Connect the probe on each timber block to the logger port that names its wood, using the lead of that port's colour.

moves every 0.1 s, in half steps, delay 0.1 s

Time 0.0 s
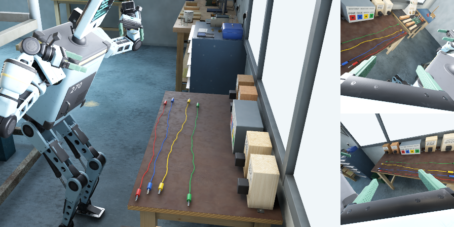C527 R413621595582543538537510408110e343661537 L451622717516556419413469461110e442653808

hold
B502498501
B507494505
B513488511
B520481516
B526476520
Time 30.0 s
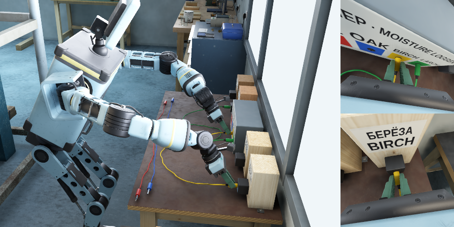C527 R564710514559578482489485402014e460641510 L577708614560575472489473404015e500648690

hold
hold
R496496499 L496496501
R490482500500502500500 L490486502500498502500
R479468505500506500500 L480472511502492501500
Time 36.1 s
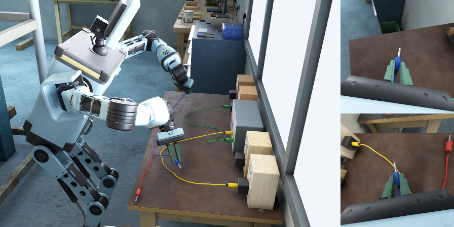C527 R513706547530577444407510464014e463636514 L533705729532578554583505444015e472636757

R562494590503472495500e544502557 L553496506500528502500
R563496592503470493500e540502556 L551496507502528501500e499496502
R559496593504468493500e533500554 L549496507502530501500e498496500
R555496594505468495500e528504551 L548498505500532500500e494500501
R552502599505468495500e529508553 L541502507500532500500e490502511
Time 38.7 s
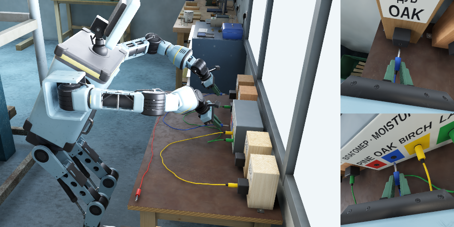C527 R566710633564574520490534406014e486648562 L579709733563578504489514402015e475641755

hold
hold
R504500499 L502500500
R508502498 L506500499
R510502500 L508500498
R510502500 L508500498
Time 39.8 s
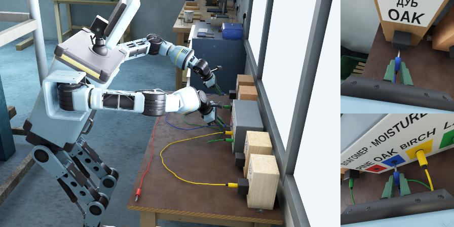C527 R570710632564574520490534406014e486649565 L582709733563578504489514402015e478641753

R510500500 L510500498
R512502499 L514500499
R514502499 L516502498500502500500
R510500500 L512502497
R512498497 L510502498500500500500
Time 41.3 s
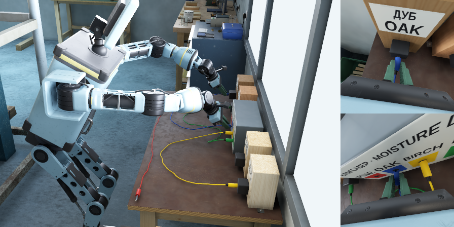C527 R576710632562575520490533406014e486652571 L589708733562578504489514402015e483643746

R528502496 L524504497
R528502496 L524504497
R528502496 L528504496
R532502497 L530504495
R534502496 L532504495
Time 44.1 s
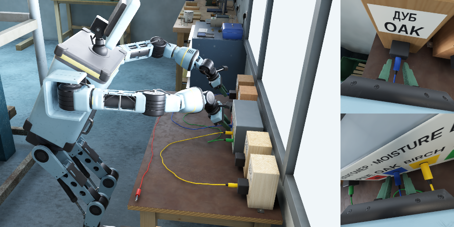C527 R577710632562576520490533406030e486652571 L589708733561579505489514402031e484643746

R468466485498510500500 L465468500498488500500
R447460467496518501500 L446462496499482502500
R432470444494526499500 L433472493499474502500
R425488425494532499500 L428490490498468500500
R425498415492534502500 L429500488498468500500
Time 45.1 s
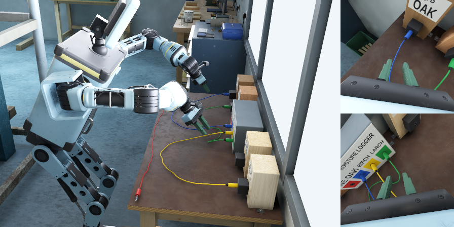C527 R544701598561577482447523418030e481636542 L558701728553580528535509407031e471635758

R427500408493534506500e473488447 L437502486498468500500
R427498408493534506500e471488447 L437498484498468500500
R425504407493536506500e472494451 L433504485496466501500
R423506409494536508500e470500451 L433506485496466501500
R422500411496536507500e466496450 L433502485498466499500
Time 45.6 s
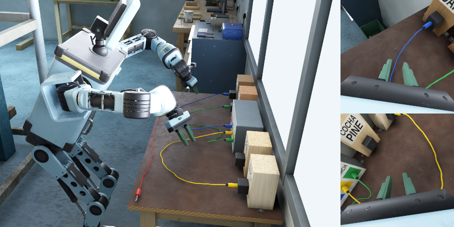C527 R524702573549577460423517438030e473634527 L540702723542581540562506422031e470635759

R420502414496536507500e464498451 L433504485498466499500
R420508412496536507500e459504448 L431508485498464500500
R420508412496536507500e455506447 L431506485498464500500
R420508414498536509500e448508446 L430508483498466499500
R418508414498536511500e442508444 L430510483498466499500
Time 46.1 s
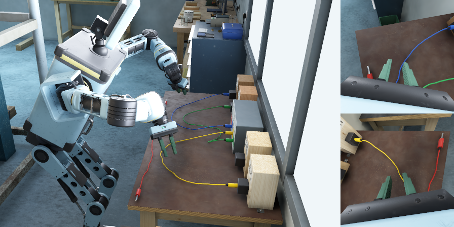C527 R502703549528578444406510466030e462634513 L521703719528582550585503447031e472635757

R419508416498536509500 L431510485498464499500
R419510416498536509500 L431512485498464499500
R422510420500534508500 L433512485498466499500
R427510425500532508500 L435512484498466499500
R444508443499526506500e441508468 L450510487500474500500
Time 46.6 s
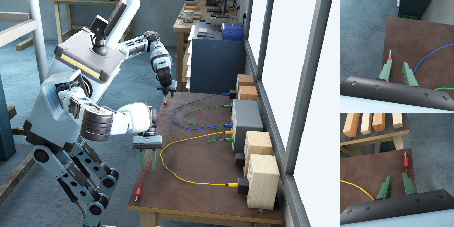C527 R480705526502579439400502499030e443638498 L502706715513583555597500477031e475638756

R463504463499518504500e461502480 L468506493500482500500
R481500482 L485502497
R495500495500502502500
R500500500
hold
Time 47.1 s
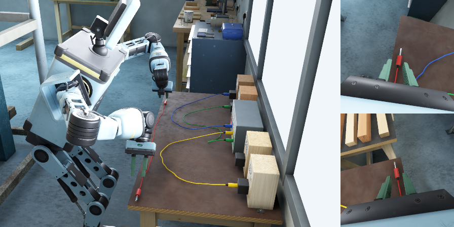C527 R473706519493579439401499510030e433639493 L495707713507583556599500488031e476639754

hold
hold
R503510493 L503508503502498500500
R503522485498500499500 L508516508506498499500
R503538479 L509528514506500499500e506504492
R505546476 L510536516506500501500e505510497
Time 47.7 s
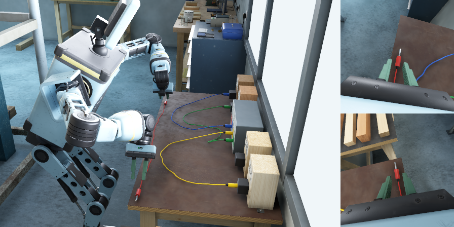C527 R474709517494578438401500510030e433640493 L497710714507581558599500489031e477640754

R503542479 L507534513e505518495
R501532485 L504530509502500500500e502514500
R498524490 L502526508
R498520492 L499520506
R499512494 L499512502
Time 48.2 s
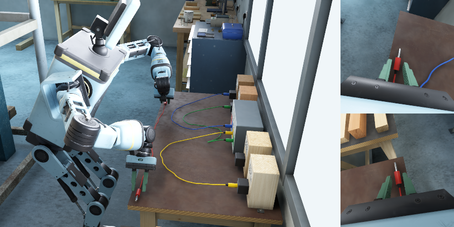C527 R474719512494579438401500510030e432644492 L498718717507580560599500489031e478644753

L500504500
R500500500
R500500500500500500470 L500500500500500500470
hold
hold
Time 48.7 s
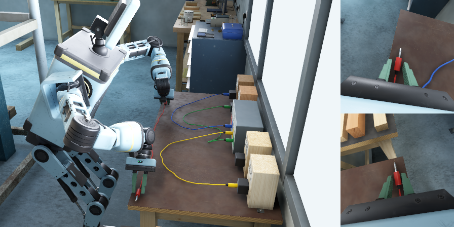C527 R474720512494579438400500510017e432644492 L498719718507580560599500489031e478644753

hold
hold
hold
hold
hold
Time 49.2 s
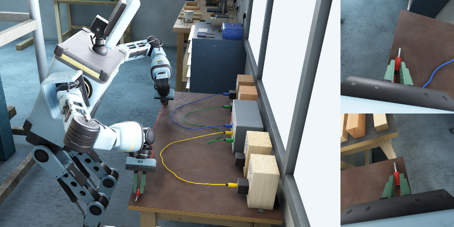C527 R474720512494579438401500510014e432644492 L498719718507580560599500489015e478644753

R500498502 L500496500
R504486501500498500500 L504484499500502500500
R510472500500492498500 L510470500500508498500
R527462500500482498500 L525460492500518498500
R545456506500472500500 L543454482500526498500
R566462518500468500500e523476511 L562460465500534498500e516470482
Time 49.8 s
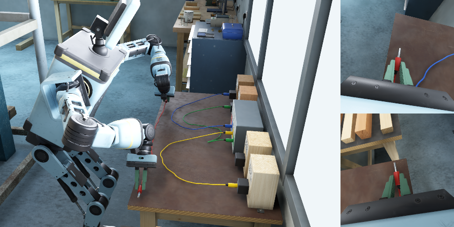C527 R477714512499579438400501503014e431643492 L501713717512580559598499482015e477642754

R582470528500464500500e541474517 L575470450499538496500e527472465
R591478536500462500500e549480524 L579480443499538496500e531480458
R594482544500462498500e553482527 L582484436499538496500
R595486546500462498500e554484530 L583486432497538497500
R594488550500462498500 L582488428497538497500
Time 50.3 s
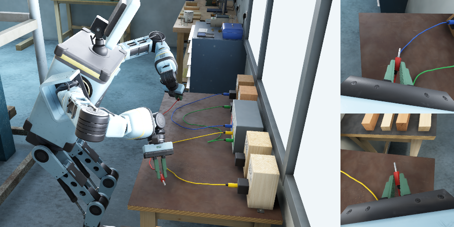C527 R499707520519579441405500470014e442637497 L521705703533579552586497450015e484635745

R588492551502462500500 L574492429497538497500
R582494551502462500500 L569498433498538499500
R573496549500462498500 L561498435496538499500
R563500549500462498500e528492522 L553500436495538497500e513494474
R555500551501462498500 L543502437495538497500
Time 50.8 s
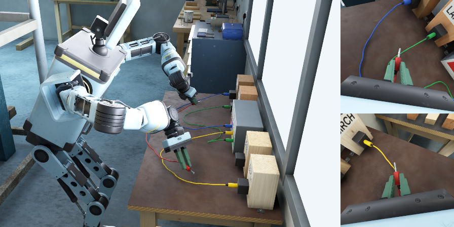C527 R523704534539579452422501438014e454635505 L541703684550579535563494422015e490634734

R551498552502462500500 L535502437496538499500
R546502555500462500500 L530502434496538499500
R546502555500462500500 L528502434496538499500
R545502553500462500500e518498516 L528502436496538499500e508502482
R545502551502462500500e516496517 L531502437496538499500e507500484
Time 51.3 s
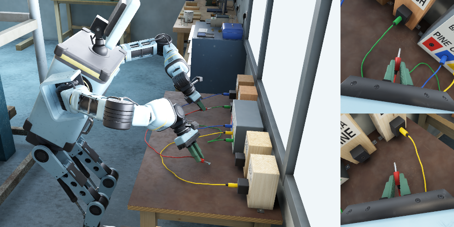C527 R537705549554579470449501414014e460635511 L551704666560579512531491405015e493635728

R547502544501462498500e516500515 L538502444496538499500e508508482
R553504535501464498500 L545504448496536499500e508510482
R554512522500470500500 L551512463496530499500e508512482
R552514511500476500500 L552516478498524499500
R542518503500484500500 L543520490498516500500
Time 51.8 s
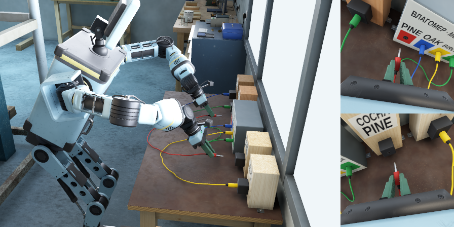C527 R551706559561579490481502402014e465635516 L562705652560579489497488401015e495637723

R530518497500490500500 L530518495498510500500
R516508498 L516510498
R506502499
hold
hold
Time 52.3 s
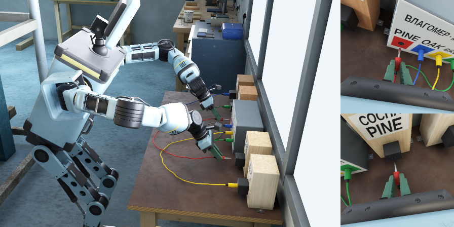C527 R558710560562579495490502401014e467638518 L570708650559579483489487402015e496640720

hold
hold
R498500499
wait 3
R502500500 L502500500
R506500499 L506500499
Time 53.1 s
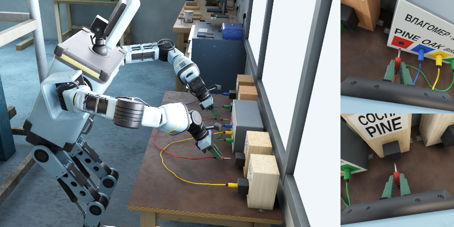C527 R558710559562579495490502401014e467638518 L570708650559579483489487402015e496640720

R510500500 L510500498
R512500499 L510500498
R512500497 L510502498
R510500498 L510502498
R510500500 L510500498
